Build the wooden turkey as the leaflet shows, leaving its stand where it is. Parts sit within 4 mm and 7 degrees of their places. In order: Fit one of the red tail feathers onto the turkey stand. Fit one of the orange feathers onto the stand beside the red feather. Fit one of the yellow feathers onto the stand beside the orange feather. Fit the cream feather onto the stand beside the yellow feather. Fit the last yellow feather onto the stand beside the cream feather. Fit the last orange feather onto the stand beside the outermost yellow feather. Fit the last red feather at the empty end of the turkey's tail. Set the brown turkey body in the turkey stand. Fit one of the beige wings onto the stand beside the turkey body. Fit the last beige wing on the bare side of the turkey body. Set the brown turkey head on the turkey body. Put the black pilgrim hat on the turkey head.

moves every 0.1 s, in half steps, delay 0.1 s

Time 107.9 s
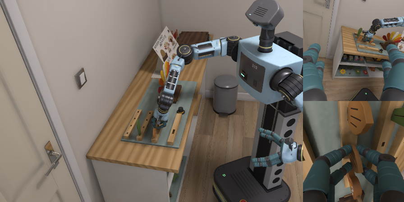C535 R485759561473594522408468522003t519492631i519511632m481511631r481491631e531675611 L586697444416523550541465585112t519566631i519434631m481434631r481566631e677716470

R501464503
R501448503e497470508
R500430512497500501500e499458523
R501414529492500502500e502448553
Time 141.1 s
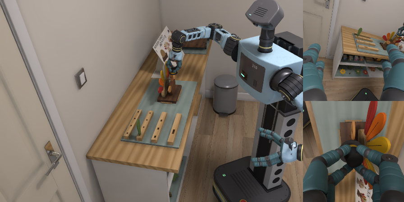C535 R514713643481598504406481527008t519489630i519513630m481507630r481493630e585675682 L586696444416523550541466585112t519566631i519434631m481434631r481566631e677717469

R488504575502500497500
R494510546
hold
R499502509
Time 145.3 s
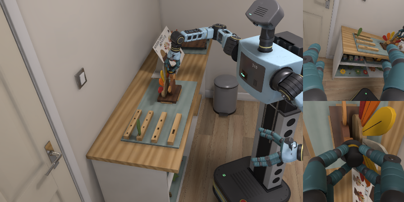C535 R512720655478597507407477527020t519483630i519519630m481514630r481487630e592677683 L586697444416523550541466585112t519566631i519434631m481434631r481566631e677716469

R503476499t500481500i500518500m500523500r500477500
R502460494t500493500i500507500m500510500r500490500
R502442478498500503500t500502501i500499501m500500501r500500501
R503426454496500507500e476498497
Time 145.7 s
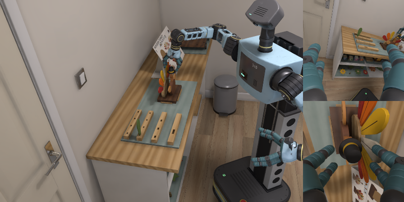C535 R512716655478597507407477527063t519460630i519539630m481540630r481460630e592677683 L586696444416523550541466585112t519566631i519434631m481434631r481566631e677716469

R504416427494500510500e467496496
R503416402490500512500e452486493
R500422388490500512500
R498434387490498512500
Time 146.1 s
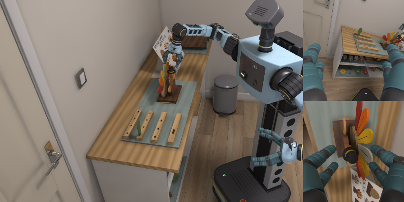C535 R512703643473596503408473529060t519462631i519538631m481538631r481462631e587676682 L586697444416523550541466585112t519566631i519434631m481434631r481566631e677716469

R499444405492498509500
R499460431
R501476461495500504500
hold
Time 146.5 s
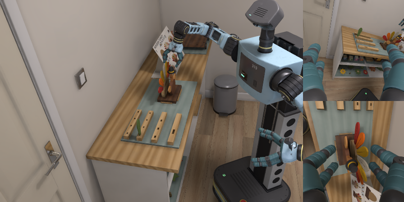C535 R511695628468595500409470529060t519462631i519538631m481538631r481462631e578672680 L586697444416523550541466585112t519566631i519434631m481434631r481566631e677717469

hold
hold
hold
hold
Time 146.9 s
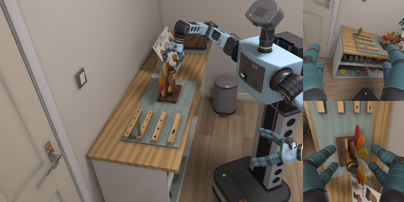C535 R511694627467594499410469530060t519462631i519538631m481538631r481462631e576671680 L586697444416523550541466585112t519566631i519434631m481434631r481566631e677717469

hold
hold
hold
hold
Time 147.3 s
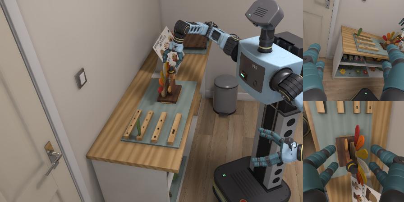C535 R511694626467594499410469529060t519462631i519538631m481538631r481462631e576671680 L586697444416523550541466585112t519566631i519434631m481434631r481566631e677717469

hold
hold
hold
hold
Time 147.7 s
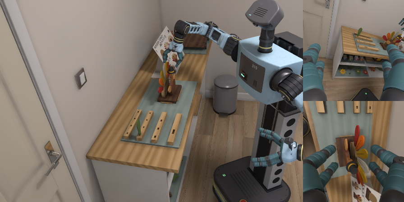C535 R511694626467594499410469529060t519462631i519538631m481538631r481462631e576671680 L586697444416523550541466585112t519566631i519434631m481434631r481566631e677717469

done
